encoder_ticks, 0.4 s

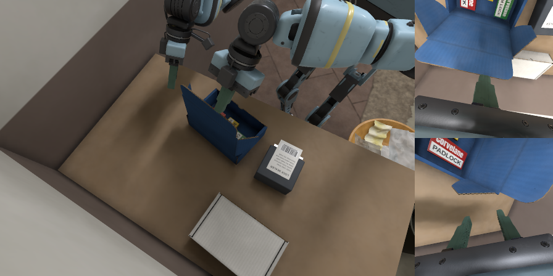R joints 85 15 -30 74 39 -92 67, 699 -173 236, 48 20 -85, 52 72 46, 50. L joints 129 5 -101 62 -99 77 -112, 675 25 311, 50 7 -86, -15 99 -1, 0. Torso joints 439. Base. Camera 865 256 818, -21 -34 -92, -79 61 -5
3014,2222,1703,2893,2487,1000,2808,50,3521,2100,902,2757,921,2924,778,0,439,0,0,2048

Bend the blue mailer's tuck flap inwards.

3016,2222,1703,2888,2488,1002,2805,50,3518,2099,901,2753,920,2922,776,1,439,0,0,2048
